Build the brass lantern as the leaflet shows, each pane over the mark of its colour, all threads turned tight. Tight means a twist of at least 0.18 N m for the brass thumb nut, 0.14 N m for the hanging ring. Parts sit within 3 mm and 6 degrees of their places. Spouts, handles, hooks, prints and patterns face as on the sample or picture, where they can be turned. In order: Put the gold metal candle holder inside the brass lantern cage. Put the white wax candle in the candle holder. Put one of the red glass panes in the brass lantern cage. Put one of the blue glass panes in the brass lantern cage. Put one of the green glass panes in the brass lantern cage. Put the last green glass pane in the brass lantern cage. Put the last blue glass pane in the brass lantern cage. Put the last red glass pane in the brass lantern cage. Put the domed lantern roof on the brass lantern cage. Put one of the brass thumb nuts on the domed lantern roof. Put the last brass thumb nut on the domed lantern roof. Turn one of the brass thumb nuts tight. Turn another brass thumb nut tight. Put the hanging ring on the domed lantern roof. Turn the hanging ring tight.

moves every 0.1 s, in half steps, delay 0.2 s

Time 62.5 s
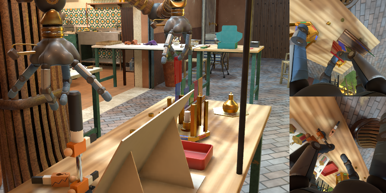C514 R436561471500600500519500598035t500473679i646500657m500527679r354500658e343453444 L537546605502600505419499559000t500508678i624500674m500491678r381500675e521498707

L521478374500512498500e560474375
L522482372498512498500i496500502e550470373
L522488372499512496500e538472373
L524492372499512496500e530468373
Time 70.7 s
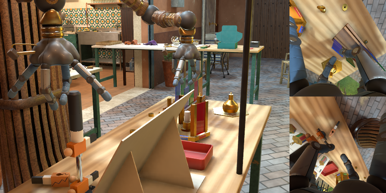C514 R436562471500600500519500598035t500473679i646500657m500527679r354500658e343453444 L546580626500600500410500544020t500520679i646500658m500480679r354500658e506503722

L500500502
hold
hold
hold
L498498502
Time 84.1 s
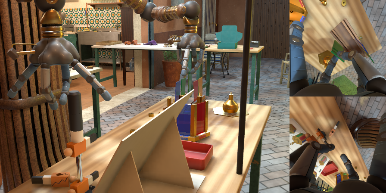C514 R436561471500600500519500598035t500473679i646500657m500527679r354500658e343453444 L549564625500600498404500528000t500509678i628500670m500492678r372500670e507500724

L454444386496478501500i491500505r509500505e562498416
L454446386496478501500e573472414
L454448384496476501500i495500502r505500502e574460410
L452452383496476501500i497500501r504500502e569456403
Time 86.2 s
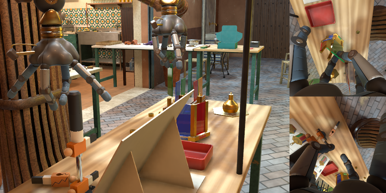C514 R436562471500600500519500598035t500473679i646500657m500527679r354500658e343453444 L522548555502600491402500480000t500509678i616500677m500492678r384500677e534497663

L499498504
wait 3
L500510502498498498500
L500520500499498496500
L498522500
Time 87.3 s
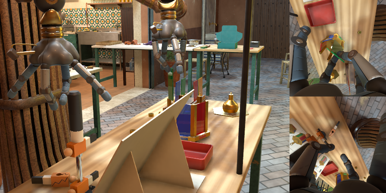C514 R436562471500600500519500598035t500473679i646500657m500527679r354500658e343453444 L522553555504600491402502480000t500509678i616500677m500492678r384500677e532499664

L500506498506500499500
L502508488510500502500
L503510482511500504500
L502506490510500502500
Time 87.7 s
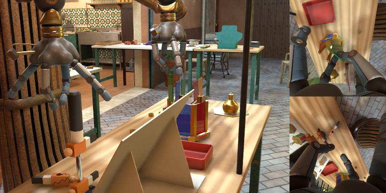C514 R436561471500600500519500598035t500473679i646500657m500527679r354500658e343453444 L523555554503600495402502480000t500509678i616500677m500492678r384500677e533499660

L500500498
Le503494496
L499496506498500500500
hold
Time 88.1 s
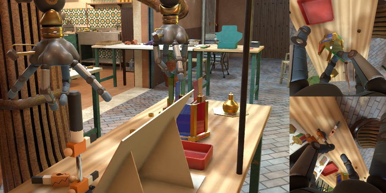C514 R436562471500600500519500598035t500473679i646500657m500527679r354500658e343453444 L523556553502600500402502480000t500509678i616500677m500492678r384500677e533498656

L498504502
L498522500
L498544502
L499560504e489520502
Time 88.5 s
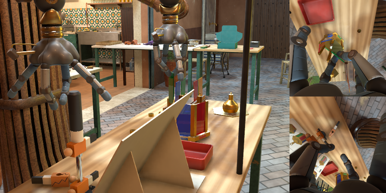C514 R436561471500600500519500598035t500473679i646500657m500527679r354500658e343453444 L523557553502600499402502480000t500509678i616500677m500492678r384500677e533499657

L499568504e487522502
L499572504e484528501
L497570504e484528501
L497558504
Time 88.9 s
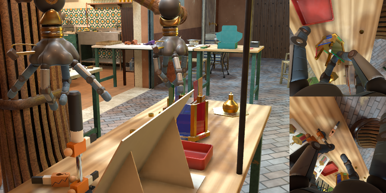C514 R436561471500600500519500598035t500473679i646500657m500527679r354500658e343453444 L523573553502600500402502480000t500509678i616500677m500492678r384500677e530504657

L499544504
L500530502
L497518504
L499508504
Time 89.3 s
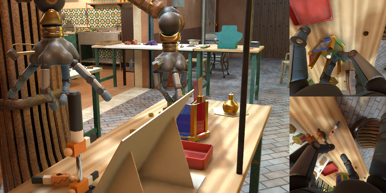C514 R436562471500600500519500598035t500473679i646500657m500527679r354500658e343453444 L523583553502600499402502480000t500509678i616500677m500492678r384500677e527509657

hold
hold
hold
Lt500488493m500518489
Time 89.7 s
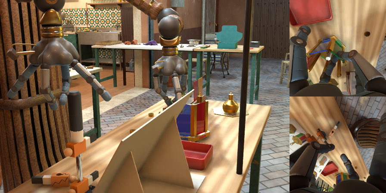C514 R436562471500600500519500598035t500473679i646500657m500527679r354500658e343453444 L523585553503600499402502480000t500510678i616500677m500491679r384500677e527509658

Lt500501500m500501500
Lm500499500
L498496502t500501499m500499499
L498468502t500501499m500498499
L499440506t500502499m500498499e516474499
L504438523500504500500t500509500i512500494m500491500r487500493e520468514
L508452544500508500500t500508501i517500491m500491501r483500491
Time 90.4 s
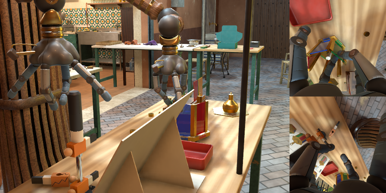C514 R436562471500600500519500598035t500473679i646500657m500527679r354500658e343453444 L523579553503600499402502480003t500512677i616500677m500489678r384500677e528507658

L514468576500510502500i517500490r478500486
L519478603502514502500i516500489r485500489e499484595
L522486622502516502500i513500490r488500491e494478611
L523492628502516500500r493500494e486474619
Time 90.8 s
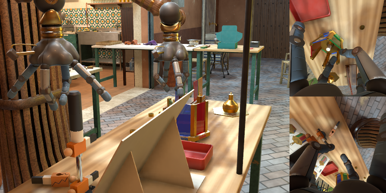C514 R436562471500600500519500598035t500473679i646500657m500527679r354500658e343453444 L525571565502600499401502486019t500520678i634500667m500481679r364500666e529503673

L525496629502518500500i504500496r495500496e478474620
L525498629502518502500i503500497e470470617
L525500629502518502500i504500496e464466615
L525500629502516502500e459462610
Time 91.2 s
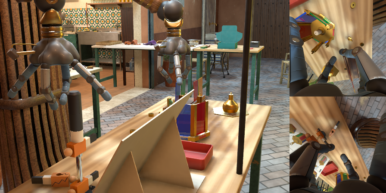C514 R436562471500600500519500598035t500473679i646500657m500527679r354500658e343453444 L531570592502600498400502500020t500520678i643500661m500480679r354500658e524497701

L525502629502516502500e452462605
L525504629502518500500e447460598
L525506629502518500500e444456591
L523506626502516500500e439458586
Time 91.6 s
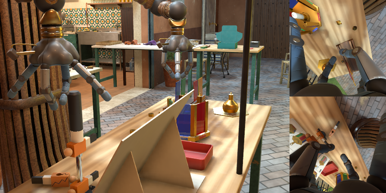C514 R436561471500600500519500598035t500473679i646500657m500527679r354500658e343453444 L536570619501600498401501513020t500520678i643500661m500480679r354500658e513489725

L523508626502516500500e439458576
L523510626502516502500e438458570
L525512627502516502500e440460560
L526514625502518500500e442466552
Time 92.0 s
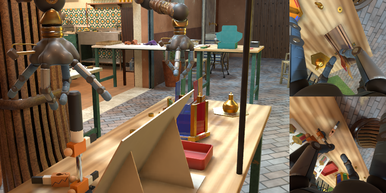C514 R436561471500600500519500598035t500473679i646500657m500527679r354500658e343453444 L542572647501600499403501526020t500520678i643500661m500480679r354500658e498479743

L522518622502518500500e445470545
L520522613502516500500e453474536
L515524584500512498500e468486520
L510524555500508498500
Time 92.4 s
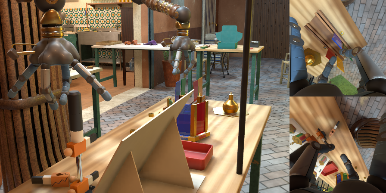C514 R436561471500600500519500598035t500473679i646500657m500527679r354500658e343453444 L547576674499600499408500539020t500520678i643500661m500480679r354500658e485472754

L503516525
L499504508502500500500
L498498500
hold
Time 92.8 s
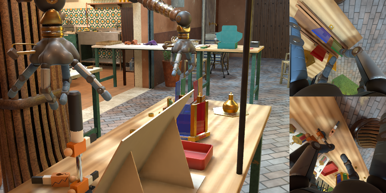C514 R436561471500600500519500598035t500473679i646500657m500527679r354500658e343453444 L549580684500600499410500543020t500520678i643500661m500480679r354500658e482472756

hold
hold
hold
hold
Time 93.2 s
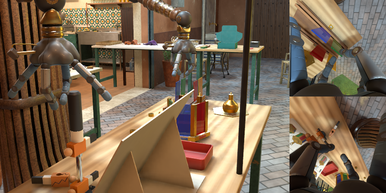C514 R436561471500600500519500598035t500473679i646500657m500527679r354500658e343453444 L549580684500600500410500543020t500520678i643500661m500480679r354500658e483472755

L496500497
hold
hold
hold
L500516498500502500500t500496500i503500497m500505500
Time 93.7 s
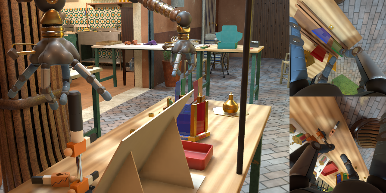C514 R436561471500600500519500598035t500473679i646500657m500527679r354500658e343453444 L549580684500600500410500543020t500520678i643500661m500480679r354500658e483472755

L501534496
L501538496500502498500t500496500m500505500
L500528498t500496500m500505500
L498514500t500496500m500505500
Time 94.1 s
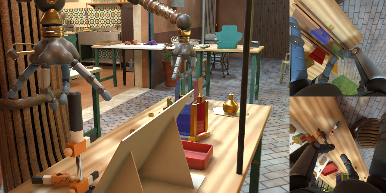C514 R436561471500600500519500598035t500473679i646500657m500527679r354500658e343453444 L550587683500600500410500544011t500515679i642500661m500485679r354500658e484476754

Lt500496501m500506500
Lt500496500m500506499
Lt500495500m500505499
Lt500495497m500507496
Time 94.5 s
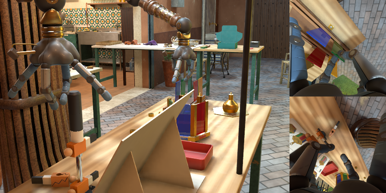C514 R436561471500600500519500598035t500473679i646500657m500527679r354500658e343453444 L549588683500600500410500544002t500511679i642500661m500490680r354500658e483477753

L498494502t500487491i501500499m500521486r503500503
L498464502t500479484i497500502m500533475r507500506
L498428500500498500500t500476483i494500505m500535473r509500508e504456511
L499394496500494500500t500477484i494500505m500534473r508500506e506438513
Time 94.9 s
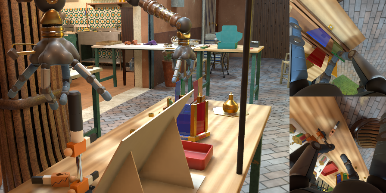C514 R437561471500600500519500598035t500473679i646500657m500527679r354500658e343453444 L549583683500600500410500544000t500509678i637500665m500492678r359500662e483476754

L498374489502488500500i496500503r508500506e506432513
L500366480502486500500i496500503r506500504e513432506
L500370467502486500500r502500501e523436498
L501376449502484500500e537438489
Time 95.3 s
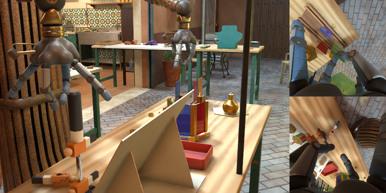C514 R436561471500600500519500598035t500473679i646500657m500527679r354500658e343453444 L549560681501600501407500537000t500509678i632500669m500492678r371500671e484461757

L502382435502484500500e549444479
L503394417502486500500e568450462
L504408401500486500500e583460448
L505428385500484500500i499500501r495500497e592468434
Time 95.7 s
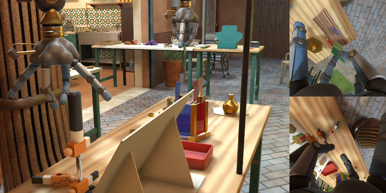C514 R436561471500600500519500598035t500473679i646500657m500527679r354500658e343453444 L550534668501600503404501527000t500509678i630500670m500492678r375500674e493449753

L503444376502484500500e600476419
L504464370502486500500e603484403
L504478367500486500500e599496394
L504492367500486500500e592506387
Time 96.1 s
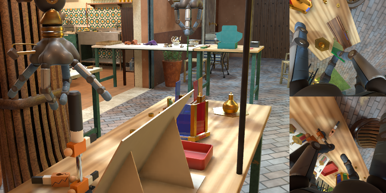C514 R436561471500600500519500598035t500473679i646500657m500527679r354500658e343453444 L551522641501600505401500515000t500509678i628500672m500492678r371500671e514443736

L502502368500486500500e583506383
L502514370500486500500e576514378
L504518370500486500500e566520374
L504526371500486498500e557520370
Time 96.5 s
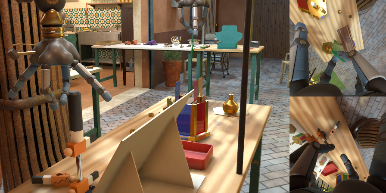C514 R436562471500600500519500598035t500473679i646500657m500527679r354500658e343453444 L553523612500600506400500504000t500509678i627500672m500492678r371500671e533444710

L503538372500486498500e546526370
Re502502498 L505540375500486498500e536530370
L504546379500486500500e526536373
L503554385500486500500e516538379
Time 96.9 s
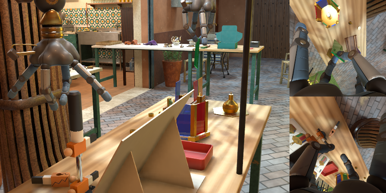C514 R436562471500600500519500598035t500473679i646500657m500527679r354500658e343453444 L554530583499600508400500492000t500509678i627500672m500492678r371500671e543449681

L504560393498486498500e507542385
L505556420498488498500e500540413
L503550450498492498500e497530440
L502540480
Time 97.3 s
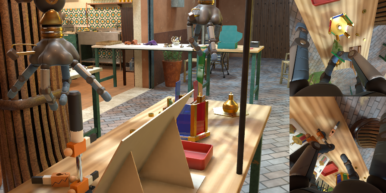C514 R436561471500600500519500598035t500473679i646500657m500527679r354500658e343453444 L555542560498600509402499482000t500509678i627500672m500492678r371500671e545456657

L502526498
L501514506
hold
L499500504
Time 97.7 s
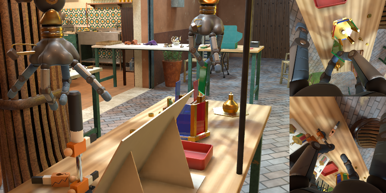C514 R436561471500600500519500598035t500473679i646500657m500527679r354500658e343453444 L555548557498600508402500480000t500509678i627500672m500492678r371500671e545460653

hold
hold
hold
hold
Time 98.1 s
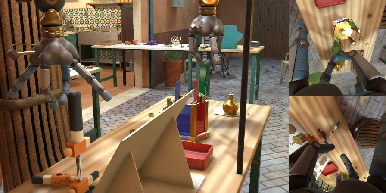C514 R436562471500600500519500598035t500473679i646500657m500527679r354500658e343453444 L555549557498600508402500481000t500509678i627500672m500492678r371500671e545460654

hold
hold
L501498506
hold
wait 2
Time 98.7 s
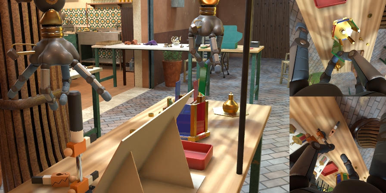C514 R436562471500600500519500598035t500473679i646500657m500527679r354500658e343453444 L555549557498600508402500481000t500509678i627500672m500492678r371500671e545460654

L500508502503500496500
L502518502505502495500
L500520502505502497500
L500516502
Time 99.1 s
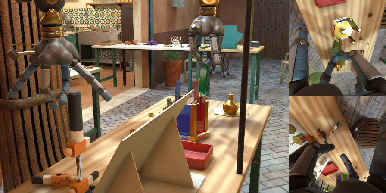C514 R436561471500600500519500598035t500473679i646500657m500527679r354500658e343453444 L555550557500600510402502481000t500509678i627500672m500492678r371500671e545461652

L500512500
L500508498
L500506502496500497500
L497506508492500497500
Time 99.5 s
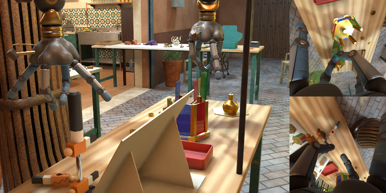C514 R436562471500600500519500598035t500473679i646500657m500527679r354500658e343453444 L556554557501599511402503481000t500509678i627500672m500492678r371500671e544463651

L495508517488500498500
L496508524486500497500
L497504518490500498500
hold
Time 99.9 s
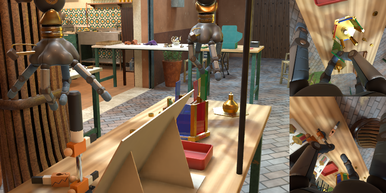C514 R436562471500600500519500598035t500473679i646500657m500527679r354500658e343453444 L556556558503600505402504481000t500509678i627500672m500492678r371500671e544465659

hold
hold
hold
L499522504e499506494
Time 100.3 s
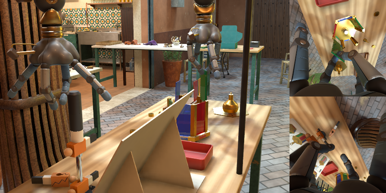C514 R436562471500600500519500598035t500473679i646500657m500527679r354500658e343453444 L555556559503600502402504481000t500509678i627500672m500492678r371500671e544465660

L499546506e496522487
L499562504e493536484
L499568504e492538488
L497572504e491542484
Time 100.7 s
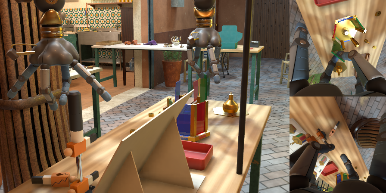C514 R436561471500600500519500598035t500473679i646500657m500527679r354500658e343453444 L555563559503600503402503481000t500509678i627500672m500492678r371500671e543469659

L497570504500500500500e490538486
L497558504
L499544504
L499530504
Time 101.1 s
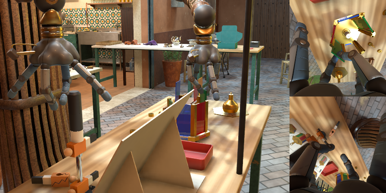C514 R436562471500600500519500598035t500473679i646500657m500527679r354500658e343453444 L555579559502600503402503481000t500509678i627500672m500492678r371500671e541477656

L499518504
hold
hold
L498500502t500483489m500527481
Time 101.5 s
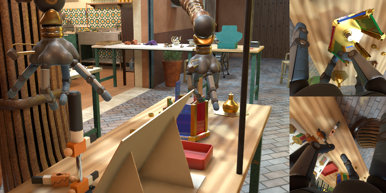C514 R436561471500600500519500598035t500473679i646500657m500527679r354500658e343453444 L555585559503600503402503481000t500509678i627500672m500492678r371500671e540480656

Lt500494497i501500500m500510495
Lt500501500m500499500
L499496504t500501500
L499468504t500501499i500500501m500499499
L499436506t500502499i498500502m500498499e511464508
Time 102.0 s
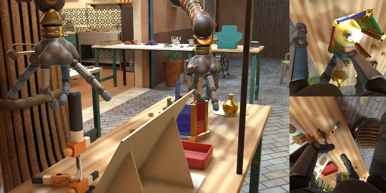C514 R436562471500600500519500598035t500473679i646500657m500527679r354500658e343453444 L555585559503600503402503481001t500511679i627500672m500490679r371500671e540480656

L496426522500504500500t500505499i502500498m500493499r497500498e512456525
L492434543500510500500t500508501i508500495m500490501r492500494e508462544
L487452579500516502500i511500492r493500495e502470578
L483468611500518502500i512500491e495472605
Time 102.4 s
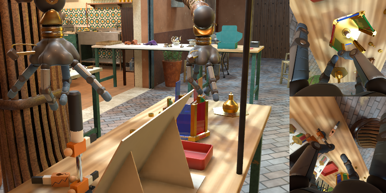C514 R436562471500600500519500598035t500473679i646500657m500527679r354500658e343453444 L555573562503600502401504483009t500515678i627500672m500486678r369500670e543472663

L482482629500520502500i511500491r495500496e486476617
L481490633500520502500t500501500i509500492r495500496e478478618
L482498631501520504500i506500495r495500496e471480615
L480502631501520504500r495500496e463480611
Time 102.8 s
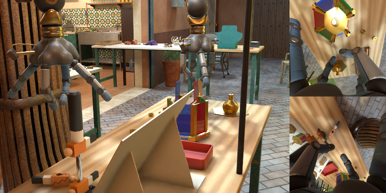C514 R436561471500600500519500598035t500473679i646500657m500527679r354500658e343453444 L551566589503600501400503499020t500520679i642500660m500480679r363500666e540466689

L480506631502520502500r495500496e455482610
L480510631500520502500r495500495e447482608
L480514631500520502500r495500496e443480601
L482516629502520502500r495500496e439476597
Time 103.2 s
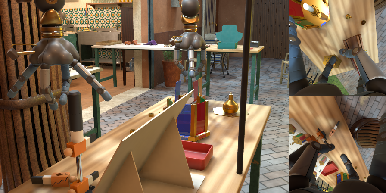C514 R436562471500600500519500598035t500473679i646500657m500527679r354500658e343453444 L547567617502600500401502515020t500520679i646500658m500480679r358500661e529462714

L481518627502520502500e437474588
L481520627502518502500r497500497e434476579
L481526623502518502500r499500499e434478573
L483530613500518502500e438482560
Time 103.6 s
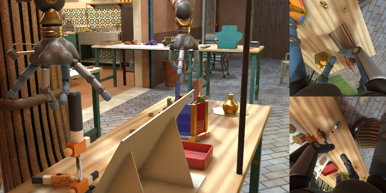C514 R436561471500600500519500598035t500473679i646500657m500527679r354500658e343453444 L543572645501600500404501530020t500520679i646500658m500480679r354500658e514456735

L487534583500514502500
L492532553502510500500
L495520526
hold
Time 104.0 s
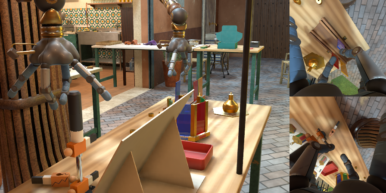C514 R436561471500600500519500598035t500473679i646500657m500527679r354500658e343453444 L540579664500600500409500540020t500520679i646500658m500480679r354500657e504454745

hold
hold
hold
hold
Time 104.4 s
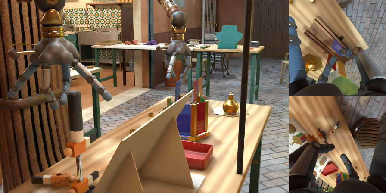C514 R437562471500600500519500598035t500473679i646500657m500527679r354500658e343453444 L540580664500600500409500541020t500520679i646500658m500480679r354500657e503455745

hold
L498500500
L498500498
hold
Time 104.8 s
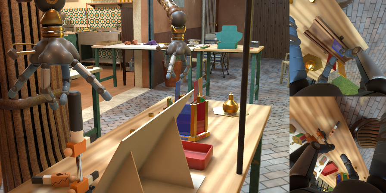C514 R436561471500600500519500598035t500473679i646500657m500527679r354500658e343453444 L540580664500600500409500540020t500520679i646500658m500480679r354500657e503455745

hold
hold
L498518500498504500500t500495500m500505500
L500538500498506500500
L500540500t500495500m500506500
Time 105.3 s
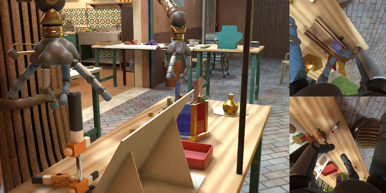C514 R436561471500600500519500598035t500473679i646500657m500527679r354500658e343453444 L540581664500600500409500542018t500519679i646500658m500481679r354500657e503456745

L500528500t500495500m500506499
L496514499t500495500m500506499
L498504502t500495500m500506500
Lt500495500m500505500
